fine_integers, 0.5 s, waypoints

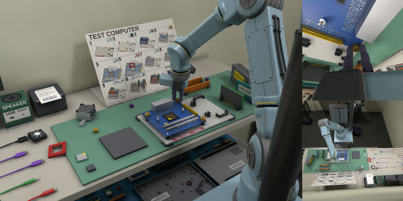R 526 -64 53, 0 0 -100, 82 58 0, 16. Base. Camera -257 564 625, 73 -46 -50, -55 -84 -2
52564,-6407,5332,-14418,-27882,-37,1599,0,0,0

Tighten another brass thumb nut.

52449,-5518,5325,-26825,-16392,68,832,3,-37,0
